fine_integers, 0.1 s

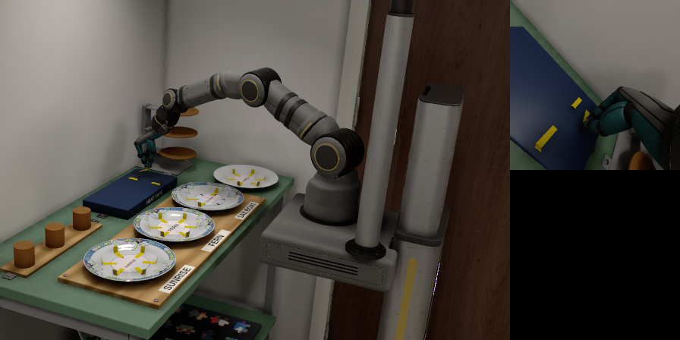R 648 -149 60, -14 0 -99, 99 1 -14, 0, tips 13 33 104, 14 43 105, 5 37 59. Base. Camera -234 1490 731, 30 -89 -34, -94 -34 8
64755,-14923,6047,-21347,-21657,1458,0,1257,3282,10438,1403,4252,10533,542,3700,5947,0,0,0

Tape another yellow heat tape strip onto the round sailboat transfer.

57897,-14616,6614,-20260,-22656,1626,0,1310,3607,10322,1482,3836,10419,541,3701,5859,1,-7,0
